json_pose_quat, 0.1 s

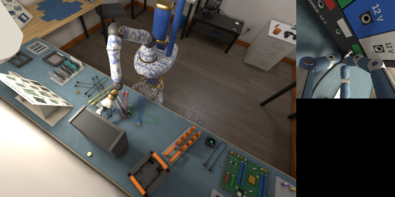R 723 -28 68, 79 -9 -61, 20 -89 40, 13, tips 0 -18 146, 6 3 142, -17 8 146. Base. Camera 946 373 953, -49 -18 -85, -44 90 7
{"arm": {"position": [0.723, -0.028, 0.068], "rotation": [0.140, 0.877, 0.184, 0.421], "gripper": 0.013, "thumb": [0.000, -0.018, 0.146], "index": [0.006, 0.003, 0.142], "middle": [-0.017, 0.008, 0.146]}, "base": [0.000, 0.000, 0.000]}

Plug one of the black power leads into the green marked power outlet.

{"arm": {"position": [0.719, -0.027, 0.066], "rotation": [0.144, 0.856, 0.187, 0.461], "gripper": 0.020, "thumb": [0.000, -0.019, 0.146], "index": [0.015, 0.009, 0.146], "middle": [-0.017, 0.009, 0.146]}}
